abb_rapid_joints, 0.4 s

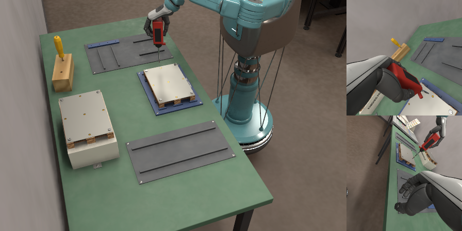R joints 86 73 -78 133 87 -56 2, 391 -199 124, 0 0 -100, 52 85 0, 26, tips 15 26 124, 24 67 126, 6 67 125. L joints 116 40 -98 99 79 -64 46, 571 142 219, -1 0 -100, -95 32 1, 36, tips 14 -21 124, 24 -71 125, 7 -72 125. Torso joints 291. Base. Camera 953 1384 1016, -24 -67 -70, -94 34 0
T_ROB_R: MoveAbsJ [86.0,73.1,-78.3,133.1,86.7,-55.6,1.5], vmax, fine, tool0;
T_ROB_R: g_MoveTo 26.3;
T_ROB_R: Set_thumb [15.3,26.1,124.3];
T_ROB_R: Set_index [23.8,67.5,125.6];
T_ROB_R: Set_middle [6.2,67.5,125.0];
T_ROB_L: MoveAbsJ [116.4,39.6,-98.4,98.9,79.3,-64.0,45.5], vmax, fine, tool0;
T_ROB_L: g_MoveTo 35.6;
T_ROB_L: Set_thumb [13.9,-21.0,124.1];
T_ROB_L: Set_index [24.3,-71.3,125.4];
T_ROB_L: Set_middle [7.1,-72.0,125.4];
Set_torso [291.4];
Set_base [0.0,0.0,0.0];

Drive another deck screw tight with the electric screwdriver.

T_ROB_R: MoveAbsJ [86.2,73.1,-78.3,133.2,86.8,-55.7,1.6], vmax, fine, tool0;
T_ROB_R: g_MoveTo 26.8;
T_ROB_R: Set_thumb [15.0,25.6,124.3];
T_ROB_R: Set_index [23.8,67.6,125.6];
T_ROB_L: MoveAbsJ [114.4,47.2,-94.5,105.1,92.9,-59.7,17.4], vmax, fine, tool0;
T_ROB_L: g_MoveTo 20.5;
T_ROB_L: Set_thumb [20.8,-58.0,111.1];
T_ROB_L: Set_index [22.0,-53.6,120.3];
T_ROB_L: Set_middle [5.8,-53.5,118.5];
Set_torso [290.5];
